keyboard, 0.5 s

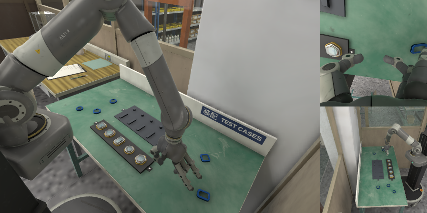R 74 627 432, -1 100 0, 84 1 -54, 52, tips 0 -39 161, 30 124 157, 0 37 163, -30 116 165. Base. Camera 685, 4 58 81, 100 -6 0

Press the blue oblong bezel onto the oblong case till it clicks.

> d93 f2 s52 q7 ring 0 1 0
